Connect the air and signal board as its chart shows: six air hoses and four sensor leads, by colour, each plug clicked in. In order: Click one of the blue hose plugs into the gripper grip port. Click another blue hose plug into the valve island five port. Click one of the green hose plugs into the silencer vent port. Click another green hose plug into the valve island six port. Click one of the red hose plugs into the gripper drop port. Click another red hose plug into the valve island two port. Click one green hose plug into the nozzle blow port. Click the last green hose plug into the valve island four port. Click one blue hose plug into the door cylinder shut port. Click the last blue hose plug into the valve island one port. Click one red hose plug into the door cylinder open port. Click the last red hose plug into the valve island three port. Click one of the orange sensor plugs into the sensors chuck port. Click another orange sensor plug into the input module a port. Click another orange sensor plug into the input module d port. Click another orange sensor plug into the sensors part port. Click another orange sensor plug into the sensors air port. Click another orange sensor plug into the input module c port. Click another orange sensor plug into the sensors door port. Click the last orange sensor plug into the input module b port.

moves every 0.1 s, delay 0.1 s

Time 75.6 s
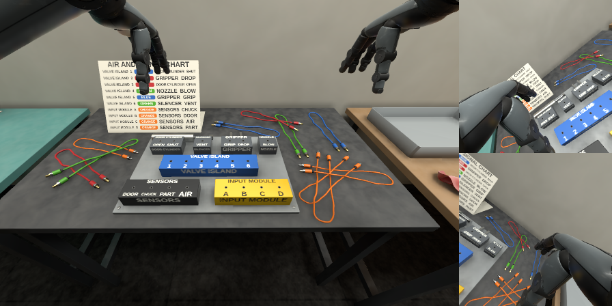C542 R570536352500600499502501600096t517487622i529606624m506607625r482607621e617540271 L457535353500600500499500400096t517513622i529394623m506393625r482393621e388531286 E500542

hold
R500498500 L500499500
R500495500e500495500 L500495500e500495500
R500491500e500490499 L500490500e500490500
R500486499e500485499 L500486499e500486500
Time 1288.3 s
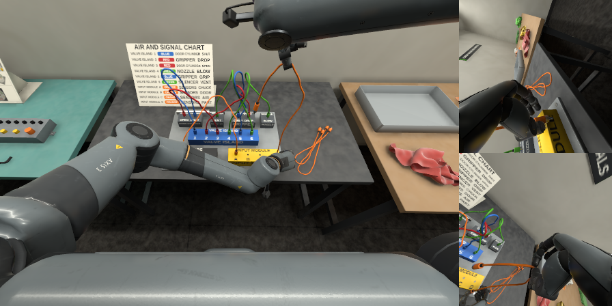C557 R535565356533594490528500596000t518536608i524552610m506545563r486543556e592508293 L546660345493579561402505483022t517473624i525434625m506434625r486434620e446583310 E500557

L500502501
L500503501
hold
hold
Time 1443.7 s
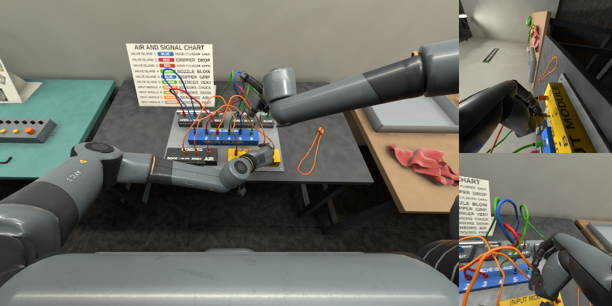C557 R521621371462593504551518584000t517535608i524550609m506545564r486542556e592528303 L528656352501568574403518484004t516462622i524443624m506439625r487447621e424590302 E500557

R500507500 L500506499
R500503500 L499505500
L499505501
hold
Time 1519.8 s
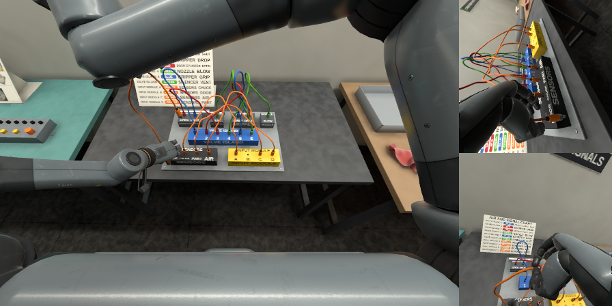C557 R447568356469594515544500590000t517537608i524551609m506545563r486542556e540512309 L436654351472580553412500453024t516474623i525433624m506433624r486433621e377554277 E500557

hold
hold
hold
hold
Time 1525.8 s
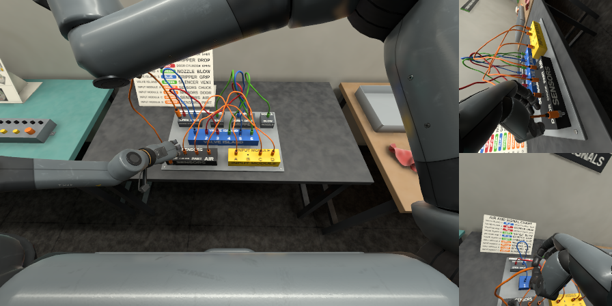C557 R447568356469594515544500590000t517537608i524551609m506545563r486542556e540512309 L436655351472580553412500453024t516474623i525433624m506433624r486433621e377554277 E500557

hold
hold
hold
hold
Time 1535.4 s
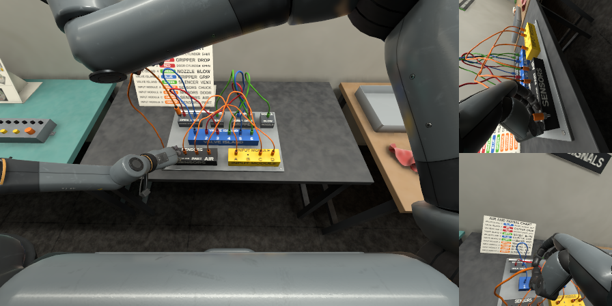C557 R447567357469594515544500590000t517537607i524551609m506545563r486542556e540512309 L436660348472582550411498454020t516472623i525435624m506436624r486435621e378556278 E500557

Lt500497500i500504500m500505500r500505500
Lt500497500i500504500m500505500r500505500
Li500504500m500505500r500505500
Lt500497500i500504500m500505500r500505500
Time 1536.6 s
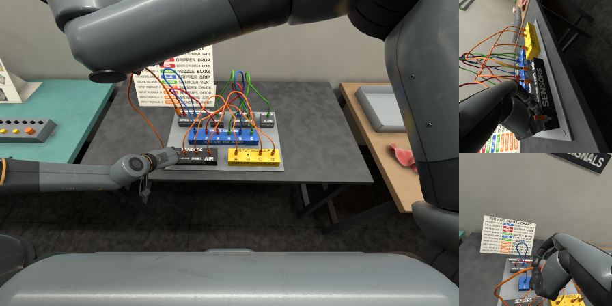C557 R447567357469594515544500590000t517537607i524551609m506545563r486542556e540512309 L436660348472582550411498454007t516468623i524446624m506442624r487448621e378556278 E500557

Lt503479492i499511495m500507497
Lt503477491i499513494m500509496
hold
Lt503476490i499514494m500511495r500501500
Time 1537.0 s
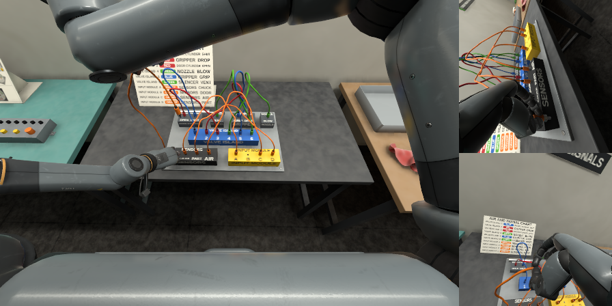C557 R447567357469594515544500590000t517537607i524551609m506545563r486542556e540512309 L436660348472582550411498454004t516465622i524447624m506441625r487448621e378556278 E500557

Lt504475490i499514494m500512495
Lt504474489i499514494m500513495
Lm500513494r500501500
Lt505470486i499516492m500514493
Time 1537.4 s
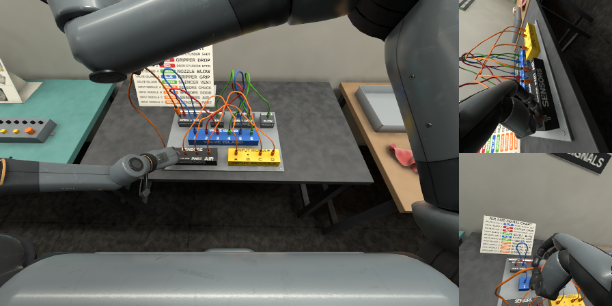C557 R447567357469594515544500590000t517537607i524551609m506545563r486542556e540512309 L436660348472582550411498454003t516464623i524448623m506441625r487449621e378556278 E500557

Lt506467484i499517492m500515492
hold
Lt506467483i499518491m500517491r500501500
hold
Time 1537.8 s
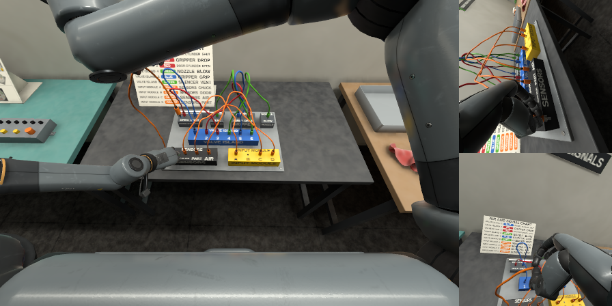C557 R447567357469594515544500590000t517537607i524551609m506545563r486542556e540512309 L436660348472582550411498454002t516464623i524449624m506441625r487450621e378556278 E500557

hold
Lt503481493i499510496m500510496
Lt500498500i500501500m500501500r500499500
Lt500501500i500499500m500499500r500498500
Lt500501500i500498500m500499500r500497500
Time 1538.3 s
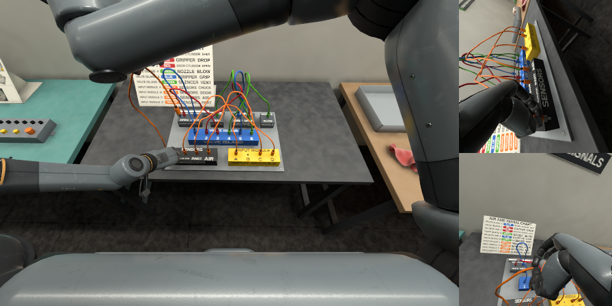C557 R447567357469594515544500590000t517537607i524551609m506545563r486542556e540512309 L436660348472582550411498454003t516465623i524448624m506440626r487451621e378556278 E500557

Lt500501499i500497500m500498499r500497500
Lt500501499i500497500m500498499r500497500
Lt501507500i501488500m500493499r499489500
Lt501508500i501488500m500495499r499490500
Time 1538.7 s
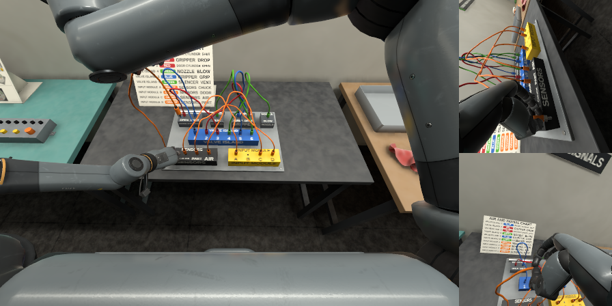C557 R447567357469594515544500590000t517537607i524551609m506545563r486542556e540512309 L436660348472582550411498454009t516467623i524446624m506438625r487447621e378556278 E500557

Lt501506501m500497500r499491500
Lt500501501i500496501r499494500
Lm500501500
hold
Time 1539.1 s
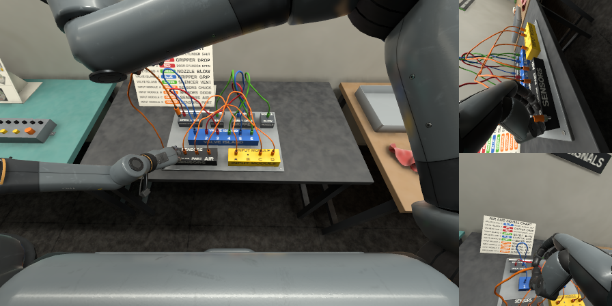C557 R447567357469594515544500590000t517537607i524551609m506545563r486542556e540512309 L436660348472582550411498454024t517474623i525434624m506433625r486436621e378556278 E500557

L500500500
L500501500
L499501501
hold
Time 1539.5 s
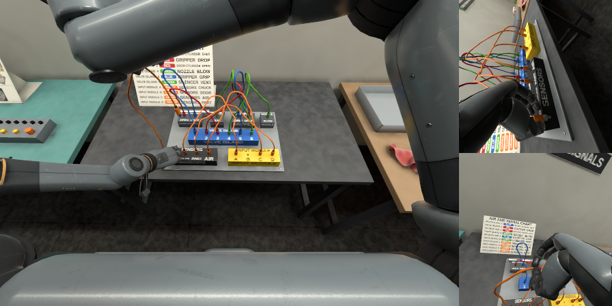C557 R447567357469594515544500590000t517537607i524551609m506545563r486542556e540512309 L436660348472582550411498454022t517473624i525434625m506434625r486434621e378556278 E500557

L500500500
hold
hold
hold
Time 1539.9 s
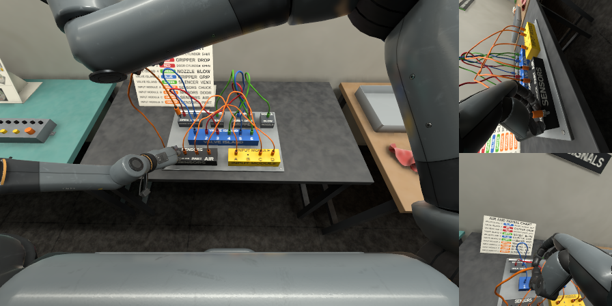C557 R447567357469594515544500590000t517537607i524551609m506545563r486542556e540512309 L436660348472582550411498454022t517473624i525434625m506434625r486434621e378557278 E500557

hold
hold
Lt500498500i500502500m500501500r500501500
Lt500494500i499506500m500505500r500505500
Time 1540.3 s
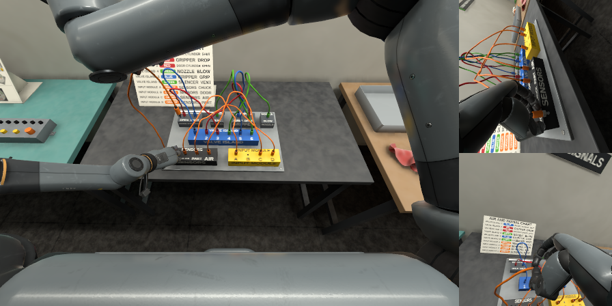C557 R447567357469594515544500590000t517537607i524551609m506545563r486542556e540512309 L436660348472582550411498454022t517473624i525434625m506434625r486434621e378557278 E500557

Lm500505500
Lt500495500i499506500m500505500r500505500
Lt500495500i499506500m500505500r500505500
Lt500495500i499506500m500505500r500505500
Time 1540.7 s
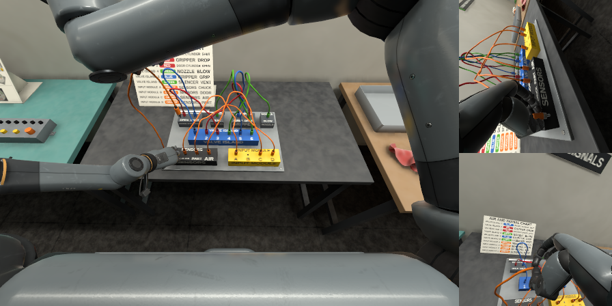C557 R447567357469594515544500590000t517537607i524551609m506545563r486542556e540512309 L436660348472582550411498454011t517467624i525439625m506439625r486439621e378557278 E500557

Lt500500499i500502500m500506500r500505500
Lt501489496i499507497m500503498r501506500
Lt503474489i499514493m500506496
Lt506462481i498520490m500508494
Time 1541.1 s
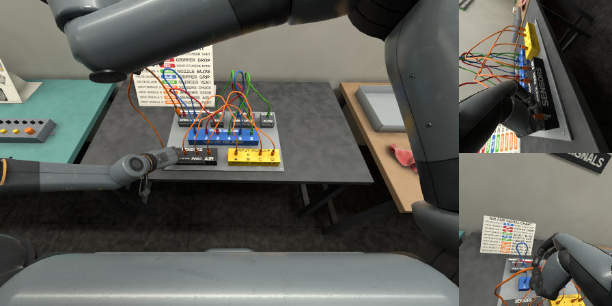C557 R447567357469594515544500590000t517537607i524551609m506545563r486542556e540512309 L436660348472582550411498454008t516468624i524443625m506443625r487445621e378557278 E500557

Lt506463481i498521490m500510495
Lt507465482m500511494
Lt508466483m500513494
hold
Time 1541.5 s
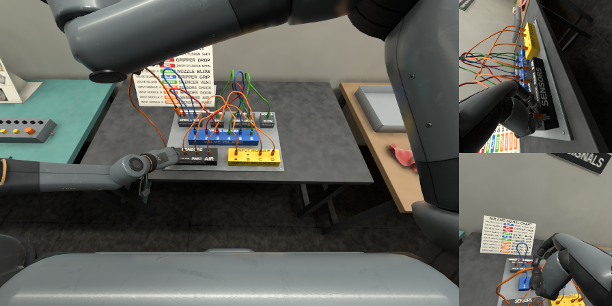C557 R447567357469594515544500590000t517537607i524551609m506545563r486542556e540512309 L436660348472582550411498454005t514463622i524443624m506440625r487448621e378557278 E500557

hold
hold
hold
hold
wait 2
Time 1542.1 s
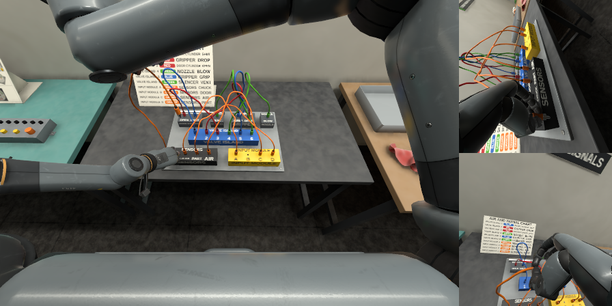C557 R447567357469594515544500590000t517537607i524551609m506545563r486542556e540512309 L436660348472582550411498454005t515463622i524443625m506440625r487448621e378556278 E500557

R500494496 L500492500
R500489493 L500484499501501499500
R500488493 L500483499503502497500
R500491494 L501486499504504496500
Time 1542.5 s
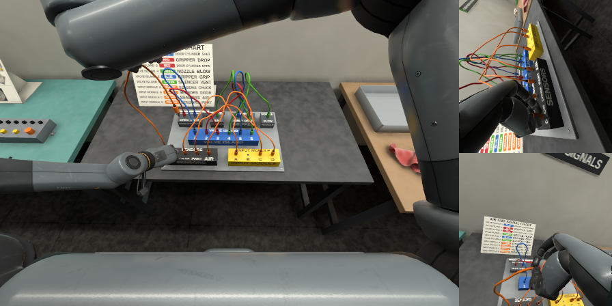C557 R447564355469594515544500590000t517537607i524551609m506545563r486542556e540511308 L436656348473581552411499455004t515463622i524443625m506440625r487448621e377554276 E500557

R500494496 L499489500506505494500
R500497498 L497493502507505493500e495504486
R500501501 L497498505507505493500t509467483m500514493e499503496
R500505503 L498501509506505494500
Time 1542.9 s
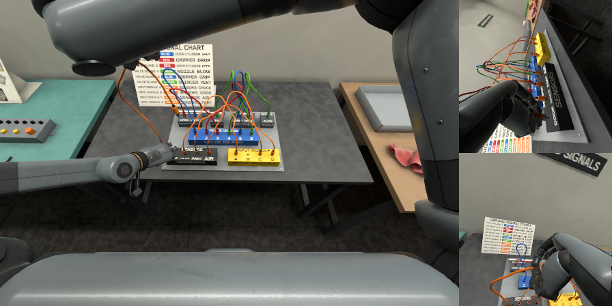C557 R447562353469594516544499590000t517537607i524551609m506545563r486542556e541510308 L436651349484578561408511462004t515463622i524443625m506440625r487448621e375555270 E500557

R501510505 L500505509503504495500
R501514505 L501508509501502497500
R501515503 L501511507
R500513502 L500511504
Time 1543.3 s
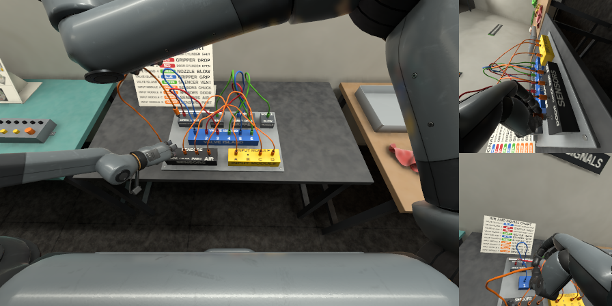C557 R447567355470594515544500590000t517537607i524551609m506545563r486542556e540512308 L436654353492575565408519467004t516463622i524443625m506441624r487448621e376556273 E500557

R500510501 L500509501
R500507500e499500500 L500507500
L501505500
R500501500
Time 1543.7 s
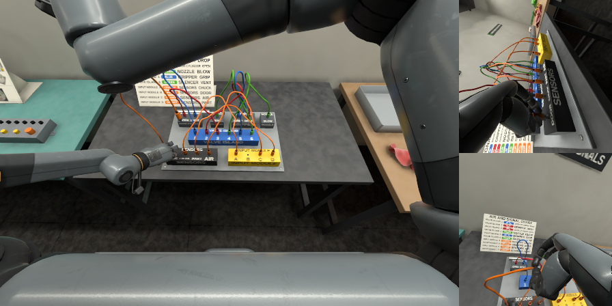C557 R447571356469594516544499590000t517537607i524551609m506545563r486542556e540513310 L436657354492575565408519467004t516463622i524443625m506441624r487448621e377559275 E500557

hold
L499504500
hold
hold
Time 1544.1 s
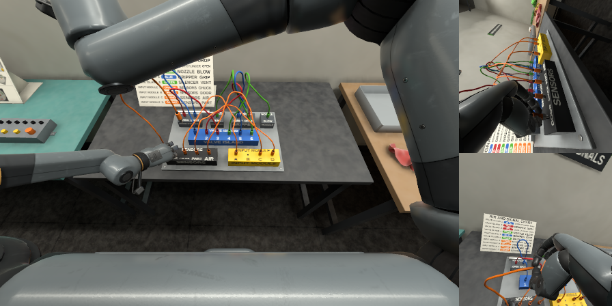C557 R447571356469594516544500590000t517537607i524551609m506545563r486542556e540513310 L436657354492575565408519467004t515463622i524443625m506440624r487448621e377559275 E500557

hold
R500500502
Lt509468483i498522489
hold
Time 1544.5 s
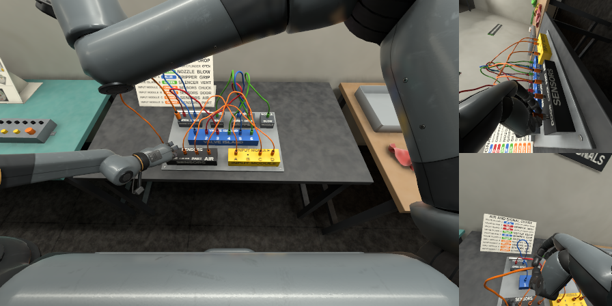C557 R447571356469594516544499590000t517537607i524551609m506545563r486542556e539513310 L436657354492575565408519467004t515463622i524443625m506441624r487448621e377559275 E500557

hold
hold
hold
hold
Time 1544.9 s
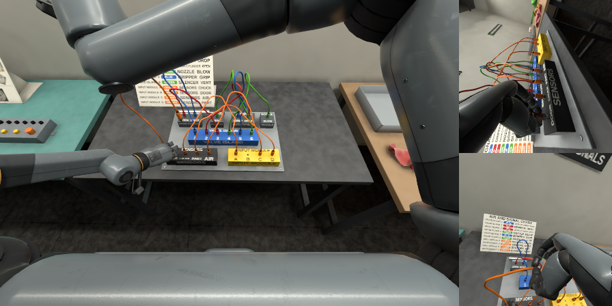C557 R447571356469594516544500590000t517537607i524551609m506545563r486542556e540513310 L436657354492575565408519467004t516463622i524443625m506441624r487448621e377559275 E500557

hold
hold
hold
hold
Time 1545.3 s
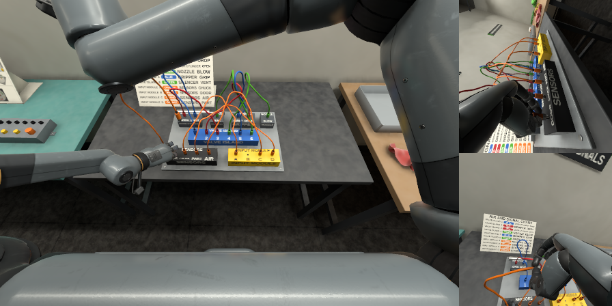C557 R447571356469594516544500590000t517537607i524551609m506545563r486542556e540513310 L436657354492575565408519467004t516463622i524443625m506441624r487448621e377559275 E500557

Lt509468484m500514493
hold
hold
hold
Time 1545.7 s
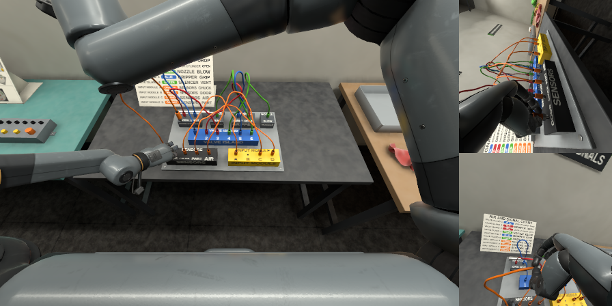C557 R447571356469594516544500590000t517537607i524551609m506545563r486542556e540513310 L436657354492575565408519467004t516463622i524443625m506441624r487448621e377559275 E500557

hold
hold
hold
hold
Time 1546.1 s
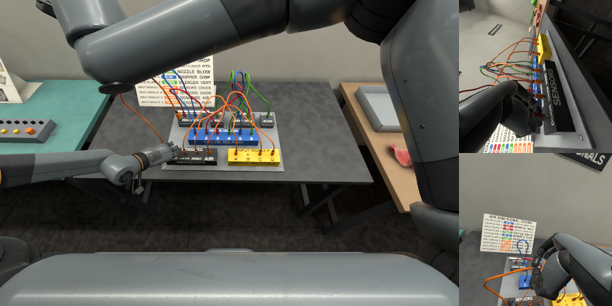C557 R447571356469594516544500590000t517537607i524551609m506545563r486542556e540513310 L436657354492575565408519467004t516463622i524443625m506441624r487448621e377559275 E500557

hold
L500502503498500500500
L501501505497500501500
L501502506
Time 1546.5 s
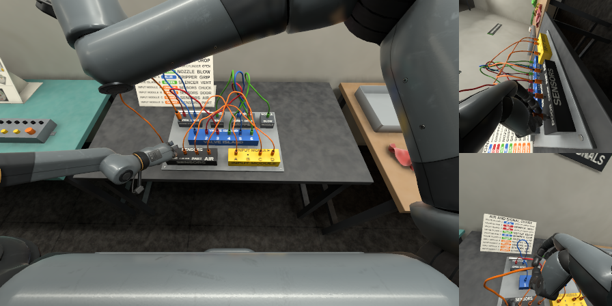C557 R447571356469594516544499590000t517537607i524551609m506545563r486542556e540513310 L436657355492576564408519467004t516463622i524443625m506441624r487448621e377559276 E500557

L501503505499500500500
L501503503
L501503503
L501503503
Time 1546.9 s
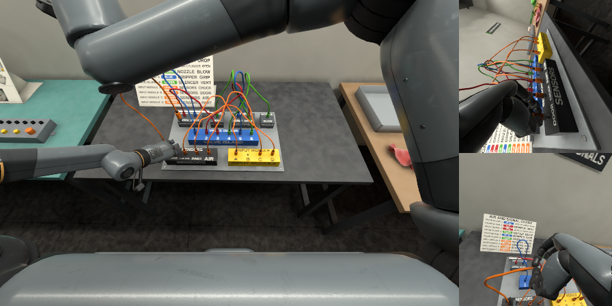C557 R447571356469594516544499590000t517537607i524551609m506545563r486542556e540513310 L436657356492577564407518467004t517463622i524443625m506441624r487448621e378558277 E500557

L501503503
L501504504
L501504504
L500503502
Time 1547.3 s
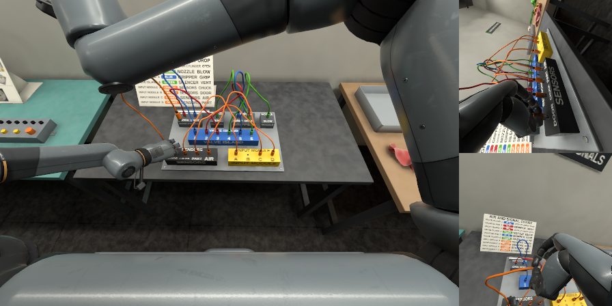C557 R447571356469594516544500590000t517537607i524551609m506545563r486542556e540513310 L437657357492577563407518466004t517463622i524443625m506441624r487448621e378559278 E500557

L500503499
L499504498
L499504499
L499505499
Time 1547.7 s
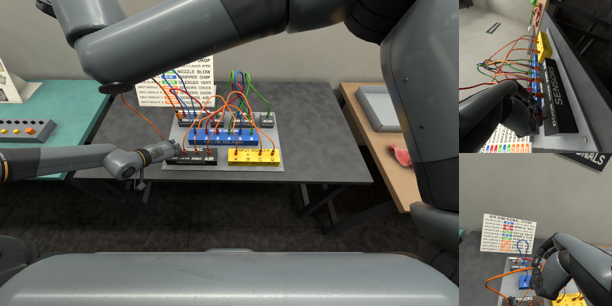C557 R447571356469594516544500590000t517537607i524551609m506545563r486542556e540513310 L437658357492577564407518467004t517463622i524443625m506441624r487448621e378559278 E500557

L500504500
hold
hold
hold
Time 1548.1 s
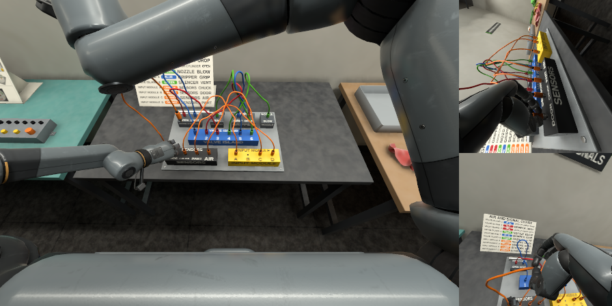C557 R447571356469594516544500590000t517537607i524551609m506545563r486542556e540513310 L437658357492577564407518467004t517463622i524443625m506441624r487448621e378559278 E500557

hold
Lt504482494i499511495m500514492r499493500
Lt505479493i499512495
Lr499493499
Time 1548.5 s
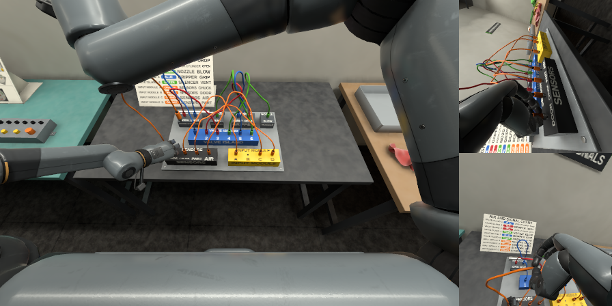C557 R447571356469594516544500590000t517537607i524551609m506545563r486542556e540513310 L437658357492577564407518467005t517464623i524443624m506442624r487445621e378559278 E500557

Li499511495m500513493r499492500
Lt505479492r499491500
Lr499490501
Lt505480493r499489500
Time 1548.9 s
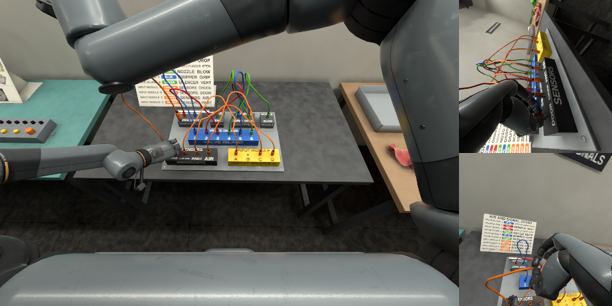C557 R447571356469594516544500590000t517537607i524551609m506545563r486542556e540513310 L437658357492577564407518467005t517464623i524443624m506442624r486435621e378559278 E500557

hold
hold
L500504501498500501500
L501504502497499502500
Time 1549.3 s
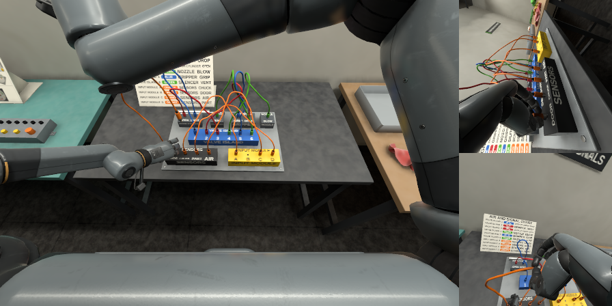C557 R447571356469594516544500590000t517537607i524551609m506545563r486542556e540513310 L437658357492577563407517466005t517464624i524443624m506442623r485426621e378559278 E500557

L501505503494499503500
L501506503492499503500
L503507501497498504500
L504508498504498505500e495527480
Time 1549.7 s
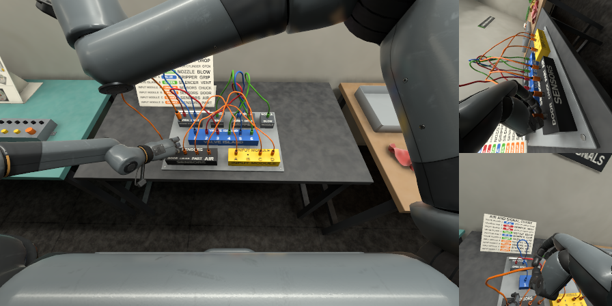C557 R447571356469594516544499590000t517537607i524551609m506545563r486542556e539513310 L437658358487581558407511464005t517465624i524443624m506443623r485425621e379558280 E500557

L500508496508500503500e497522484
L497509496509501498500e499511492
L496509497506503493500
L495509499501504490500
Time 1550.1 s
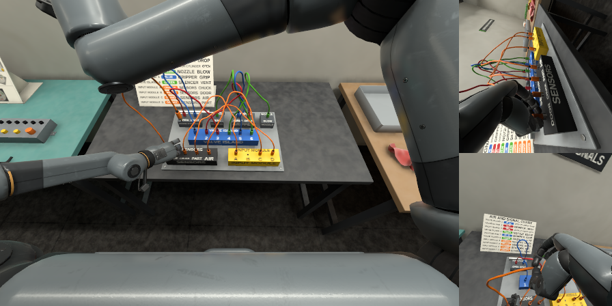C557 R447571356469594516544499590000t517537607i524551609m506545563r486542556e539513310 L437659357487573567407515465005t516465624i524444623m506443623r485425621e377566274 E500557

L494509501495503492500
L495508503489502496500
L497509503489499502500
L499510503491497507500
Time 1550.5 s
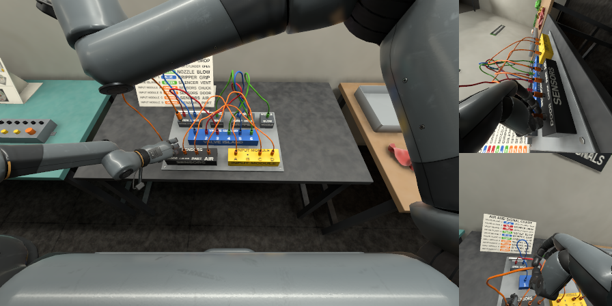C557 R447571356469594516544499590000t517537607i524551609m506545563r486542556e539513310 L436659358496579561408521468005t516465624i524443623m506443623r485425621e379559280 E500557

L502510501495497508500
L503511500500498507500
L503512498502498506500e495539471
L500509498503499503500e497530476
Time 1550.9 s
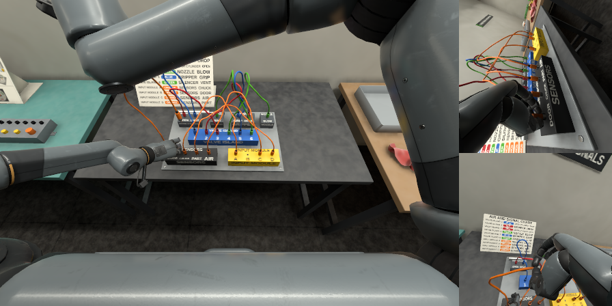C557 R447571356469594516544499590000t517537607i524551609m506545563r486542556e539513310 L437660358485580558408510463005t516465624i524444623m506443623r485425621e378563277 E500557

L496509497503501499500e500503498
L495510498502502496500e503486515
L495510498500502495500
L495509498
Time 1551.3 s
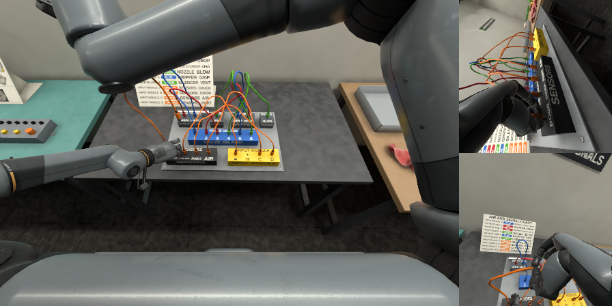C557 R447571356469594516544499590000t517537607i524551609m506545563r486542556e539513310 L437660358488577563407514465005t516465624i524444623m506443623r485425621e377566274 E500557

L496507499
L497502499
L498500499
hold
